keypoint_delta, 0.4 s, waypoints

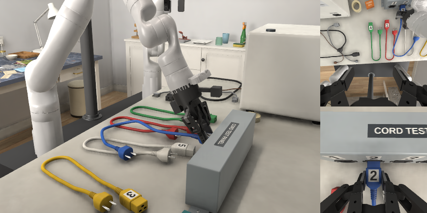R 128 358 761, 44 87 -23, -46 0 -89, 33. L 47 38 1028, 0 100 0, -52 0 -86, 85. Camera 414, 0 34 94, 100 -1 0

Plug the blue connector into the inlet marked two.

R511498486490497473520497530 L500500500
